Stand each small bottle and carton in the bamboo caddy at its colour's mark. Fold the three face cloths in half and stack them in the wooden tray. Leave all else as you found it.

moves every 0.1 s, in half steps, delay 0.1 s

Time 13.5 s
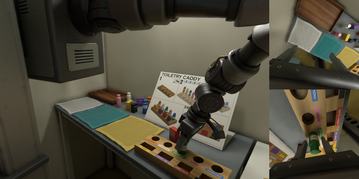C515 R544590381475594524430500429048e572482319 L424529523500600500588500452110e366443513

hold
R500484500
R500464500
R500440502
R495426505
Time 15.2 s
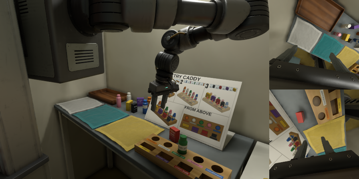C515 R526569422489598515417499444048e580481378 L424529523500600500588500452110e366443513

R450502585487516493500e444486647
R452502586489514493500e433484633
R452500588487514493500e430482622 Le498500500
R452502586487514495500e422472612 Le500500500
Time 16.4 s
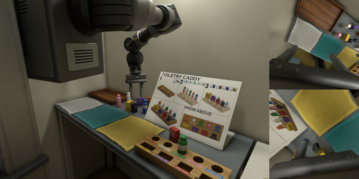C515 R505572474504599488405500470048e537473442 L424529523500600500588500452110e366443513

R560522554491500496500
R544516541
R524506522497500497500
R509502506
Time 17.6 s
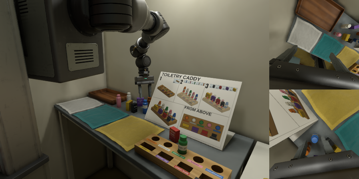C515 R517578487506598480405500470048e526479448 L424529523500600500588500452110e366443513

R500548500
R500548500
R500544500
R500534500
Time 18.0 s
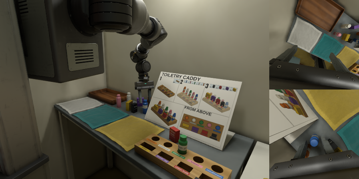C515 R517586487506598480405500470048e523486449 L424529523500600500588500452110e366443513

R500522500
R500510498
hold
hold
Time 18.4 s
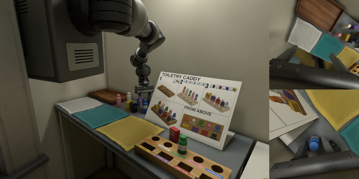C515 R517591487506598480405500470048e522490449 L424529523500600500588500452110e366443513

hold
R500500500500500500497
hold
R500500500
R500500500500500500497
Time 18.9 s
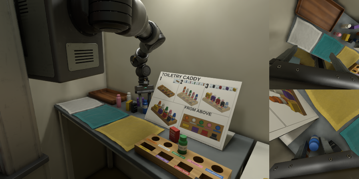C515 R517592487506598480405500470045e522490449 L424529523500600500588500452110e366443513

hold
R500500500500500500497
hold
R500498500500500500497
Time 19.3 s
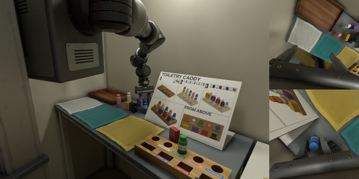C515 R518592487506598480405500470039e522490449 L424529523500600500588500452110e366443513

hold
R500500500500500500497
hold
R500500498500500500497
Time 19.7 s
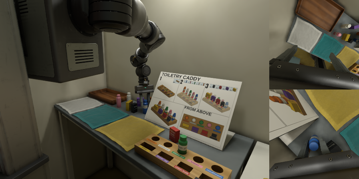C515 R517591487506598480405500470033e522490449 L424529523500600500588500452110e366443513

hold
R500498500500500500497
hold
hold
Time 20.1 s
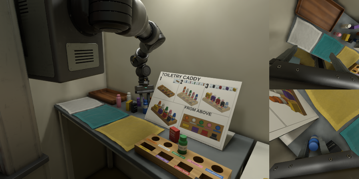C515 R518591487506598480405500470031e522490449 L424529523500600500588500452110e366443513

R500500500500500500497
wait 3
R500486500
R498468498
R495448493
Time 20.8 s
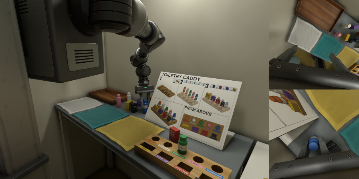C515 R517591487506598480405500470031e522490449 L424529523500600500588500452110e366443513

R487438485e528444494
R469442466e533444489
R449454445e535454483
R438466429
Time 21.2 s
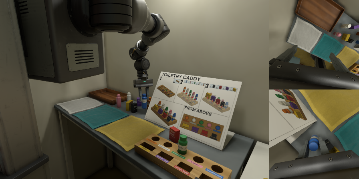C515 R515580484506598481405500470031e527480448 L424529523500600500588500452110e366443513

R445470424
R481476420e540464476
R523480417e557460464
R551484417e573470451
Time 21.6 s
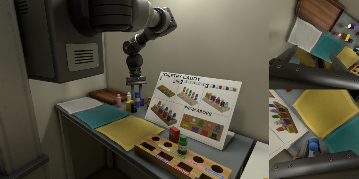C515 R505574469507598481405501470031e535474444 L424529523500600500588500452110e366443513

R564488418e579482442
R567490423e573482441
R567488423
R563488422
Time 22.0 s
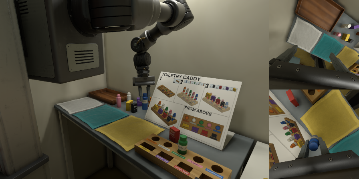C515 R517571453506598481405500470031e549468433 L424529523500600500587500452110e366443513

R565488422
R565488422
R564488424
R564492424
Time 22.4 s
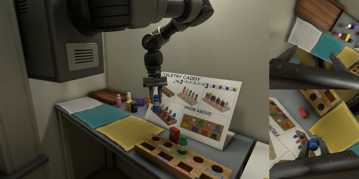C515 R530569437506598481405500470031e563466418 L424529523500600500588500452110e366443513

R567494423
R567496423
R567498423
R567500423
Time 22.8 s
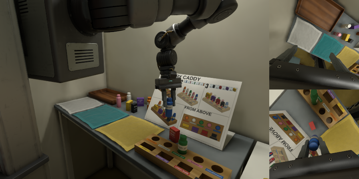C515 R543567422506598480405500470031e573465400 L424529523500600500588500452110e366443513

R567500423
R567500423
R564500424
R567498423e512502392
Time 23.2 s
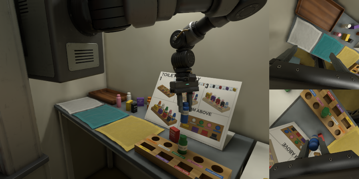C515 R556568406506598480405500470031e580466379 L424529523500600500588500452110e366443513

R567498423
R563500422
R555502420
R534506413
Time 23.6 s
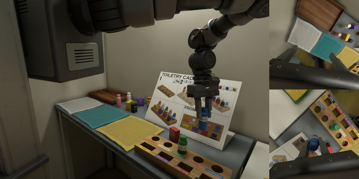C515 R569568391506598481405500470031e582468356 L424529523500600500588500452110e366443513

R507508407
R482512406
R472516406
R470526413
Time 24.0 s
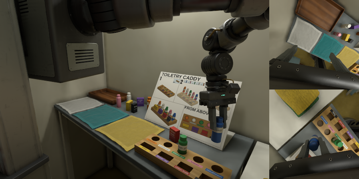C515 R572569373506598481405500470031e578474334 L424529523500600500588500452110e366443513

R475534427
R486538454
R494534480
R499520496
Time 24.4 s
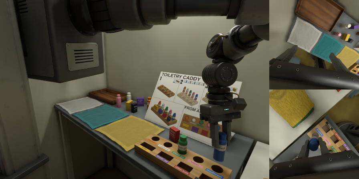C515 R567576358506598481405500470031e572480320 L424529523500600500588500452110e366443513

hold
hold
R498500500
hold
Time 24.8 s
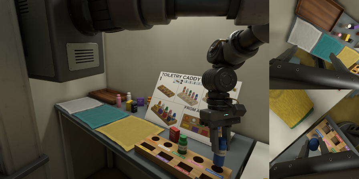C515 R567578358506598480405500470031e572481320 L424529523500600500588500452110e366443513

hold
R500504500
R500510500
R500516498
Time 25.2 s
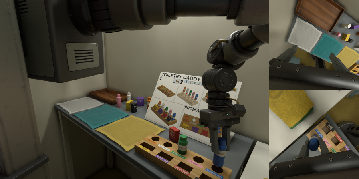C515 R567579358506598480405500470031e572480321 L424529523500600500588500452110e366443513

R500518500
R500522500
R500526500
R500528500
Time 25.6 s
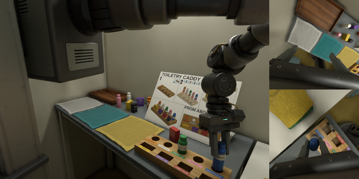C515 R567582357506598480405500470031e574480323 L424529523500600500588500452110e366443513

R500526500
R500522502e504504511
R500516502e501506506
R500510500e501506504
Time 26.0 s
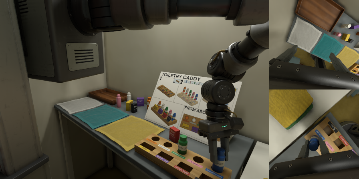C515 R567588357506598480405500470031e575481326 L424529523500600500588500452110e366443513

hold
hold
hold
R500500500500500500517
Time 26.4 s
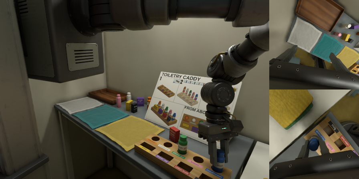C515 R567589357506598480405500470031e575481327 L424529523500600500588500452110e366443513

hold
hold
hold
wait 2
R498484500
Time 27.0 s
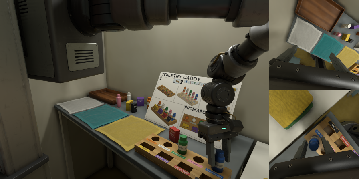C515 R567589357506598480405500470048e575481327 L424529523500600500588500452110e366443513

R498464500
R500440502
R501428504500498500500
R508430526500492500500
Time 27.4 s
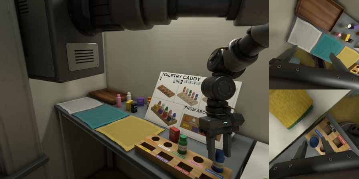C515 R567583358506598480405500470048e573481323 L424529523500600500588500452110e366443513

R519444551500486500500
R528466578498482500500
R530484593498478500500e533490589 Le500500500
R527492600498476500500
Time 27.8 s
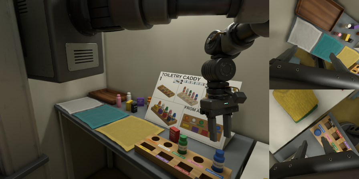C515 R570571366508598481407500462048e575478327 L424529523500600500588500452110e366443513

R515494600500474500500
R487496593500474498500e521480607 Le500500500
R458498585500474498500e516478612
R443498581498474498500e507474625
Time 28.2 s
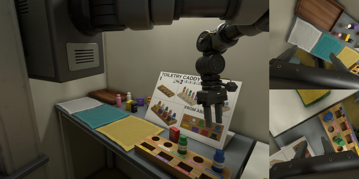C515 R573570386511598482415500447048e581477348 L424529523500600500588500452110e366443513

R435498580498474498500e499474633
R435498578498474498500e492480627
R435498578498474500500e481480629
R434502575498474500500e470480633
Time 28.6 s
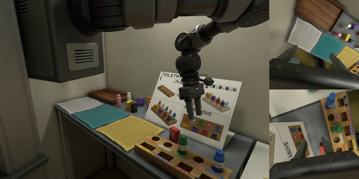C515 R561570402516597483426501432048e581472373 L424529523500600500588500452110e366443513

R436500576498476498500e463482627
R433498577498476498500
R433498579498474500500
R435500578498474500500e441490608
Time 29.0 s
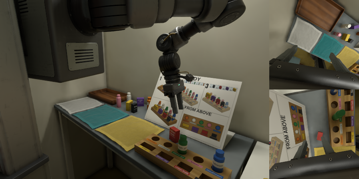C515 R548570418520597485439501421048e574469400 L424529523500600500587500452110e366443513

R439500581498474498500e431478607
R440500583499474494500e421480607
R442500585497472493500
R446500586498472491500
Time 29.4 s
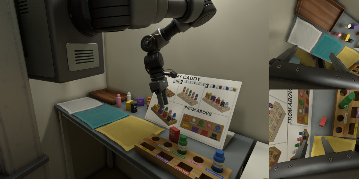C515 R535570434525596488455500411048e560466421 L424529523500600500588500452110e366443513

R446502586498472491500
R446502586500472492500e405486575
R448502587500472492500e401480568
R448500587500472492500
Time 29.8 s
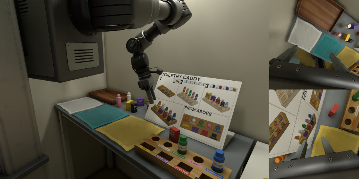C515 R524570451532594492473501404048e543466438 L424529523500600500588500452110e366443513

R446500584498472491500
R447500589498472491500
R451504589498472491500
R471508592500470492500
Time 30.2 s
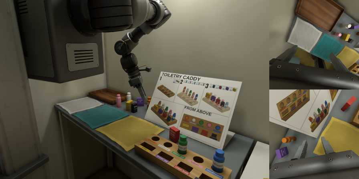C515 R514571469539592497492500400048e525466448 L424529523500600500588500452110e366443513

R495514593502466490500
R524520594503464488500
R541524589503464488500e493542505
R543522571504472491500e508542500
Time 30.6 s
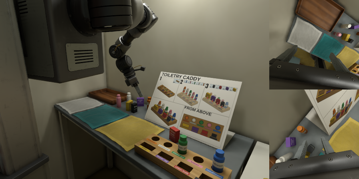C515 R511573488545589506515500401048e512470453 L424529523500600500588500452110e366443513

R538518552504478493500e511534498
R521510527e504518499
hold
R502498500
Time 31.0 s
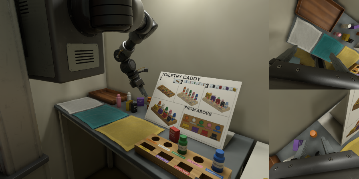C515 R518577499548587515530500405048e513477453 L424529523500600500588500452110e366443513

hold
hold
hold
R506508501
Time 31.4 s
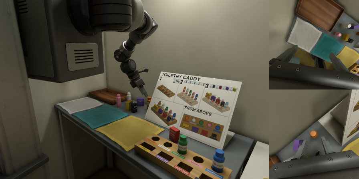C515 R518577499548587515530500405048e513477453 L424529523500600500588500452110e366443513

R512520503e511528496
R519534506e513544495
R525544508e510544494
R529548509e510548492
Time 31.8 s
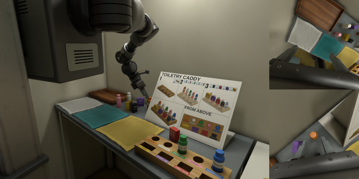C515 R520580499548587515530500405048e515481452 L424529523500600500588500452110e366443513

R527546508e510552490
R521540505e510546490
R515526505e506532493
R508514502
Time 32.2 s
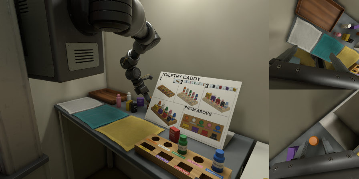C515 R525589501548587515530500405048e516491451 L424529523500600500588500452110e366443513

hold
R500500500
hold
hold
R500500500500500500497
